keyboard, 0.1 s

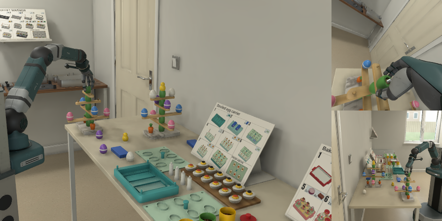R -456 485 2173, 0 100 0, 27 0 96, 45, tips 15 16 125, 21 76 126, 4 76 125. Base. Camera 745, 1 27 96, 100 -3 0

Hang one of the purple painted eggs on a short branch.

> r8 z4
